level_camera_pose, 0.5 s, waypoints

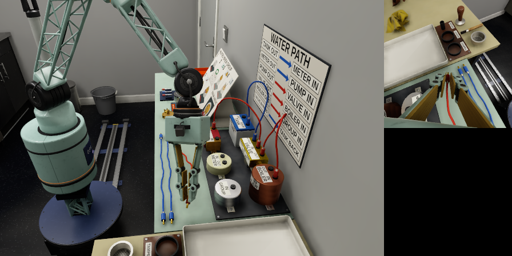R -14 617 571, 0 88 -48, -91 19 36, 13. Camera 701, 0 55 84, 100 0 0
R496654393500588452409519536013

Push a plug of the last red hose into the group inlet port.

R505647396528595484433531568000
